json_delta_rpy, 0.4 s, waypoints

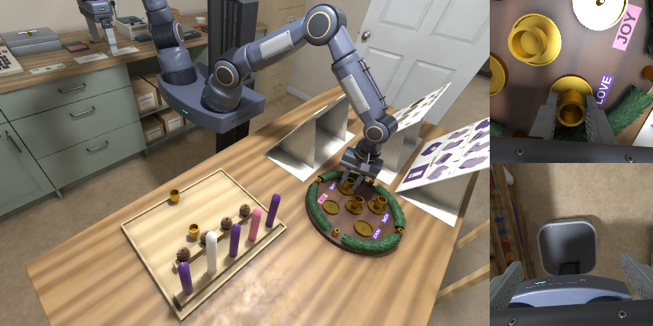R 372 -58 336, 0 0 -100, 0 -100 0, 110. L 1 719 55, 0 0 -100, 22 -97 0, 28. Base. Camera 667 812 643, -55 -46 -69, -70 71 9

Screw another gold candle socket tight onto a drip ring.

{"right": {"position": {"x": -0.1, "y": 0.1, "z": 0.0}, "rotation": {"roll": 0.1, "pitch": -0.1, "yaw": 0.0}}, "left": {"position": {"x": -1.5, "y": 0.4, "z": -1.1}, "rotation": {"roll": 0.1, "pitch": 0.4, "yaw": -49.1}, "grip": 0.20}, "base": {"forward": -0.1, "left": 0.1, "turn_left": 0.0}}
